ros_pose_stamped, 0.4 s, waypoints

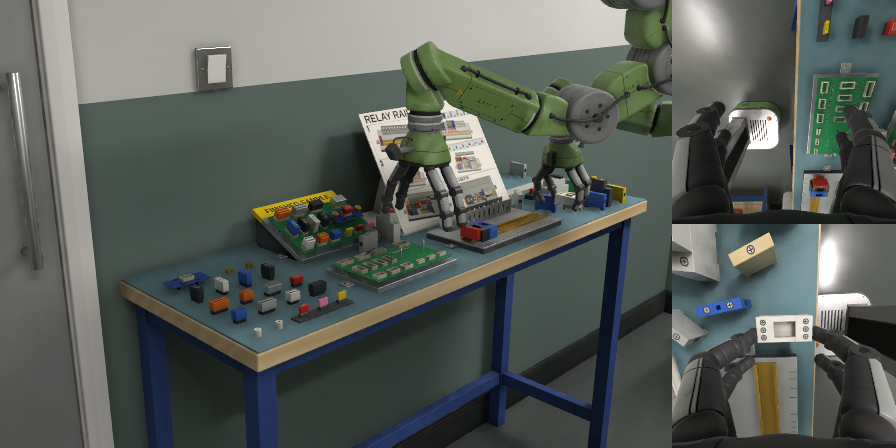R 360 -102 55, 0 -17 -99, -100 2 0, 53, tips 18 -33 147, 18 36 147, -18 45 147, -18 -45 147. L 279 518 164, 0 0 -100, 100 -4 0, 126, tips 18 74 147, 18 -74 147, -18 -74 147, -18 74 147. Base. Camera -569 1529 545, 70 -66 -29, -69 -73 -1
right_pose: {position: {x: 0.3600, y: -0.1022, z: 0.0553}, orientation: {x: 0.699, y: -0.710, z: 0.062, w: 0.060}}
right_gripper: {position: 0.0528}
right_thumb: {thumb_x: 0.0184, thumb_y: -0.0333, thumb_z: 0.1465}
right_index: {index_x: 0.0184, index_y: 0.0356, index_z: 0.1469}
right_middle: {middle_x: -0.0184, middle_y: 0.0454, middle_z: 0.1469}
right_ring: {ring_x: -0.0184, ring_y: -0.0451, ring_z: 0.1468}
left_pose: {position: {x: 0.2790, y: 0.5178, z: 0.1636}, orientation: {x: 0.723, y: 0.691, z: 0.001, w: 0.000}}
left_gripper: {position: 0.1261}
left_thumb: {thumb_x: 0.0184, thumb_y: 0.0740, thumb_z: 0.1466}
left_index: {index_x: 0.0184, index_y: -0.0741, index_z: 0.1465}
left_middle: {middle_x: -0.0184, middle_y: -0.0741, middle_z: 0.1465}
left_ring: {ring_x: -0.0184, ring_y: 0.0741, ring_z: 0.1465}
base: {forward: 0.0000, left: 0.0000, turn_left: 0.000}

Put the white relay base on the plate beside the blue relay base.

right_pose: {position: {x: 0.3787, y: 0.0455, z: 0.0679}, orientation: {x: 0.702, y: -0.707, z: 0.060, w: 0.063}}
right_gripper: {position: 0.0384}
right_thumb: {thumb_x: 0.0184, thumb_y: -0.0226, thumb_z: 0.1448}
right_index: {index_x: 0.0184, index_y: 0.0201, index_z: 0.1440}
right_middle: {middle_x: -0.0184, middle_y: 0.0451, middle_z: 0.1469}
right_ring: {ring_x: -0.0184, ring_y: -0.0459, ring_z: 0.1467}
left_pose: {position: {x: 0.2795, y: 0.5184, z: 0.1631}, orientation: {x: 0.723, y: 0.691, z: 0.001, w: 0.001}}
base: {forward: 0.0001, left: -0.0001, turn_left: 0.000}
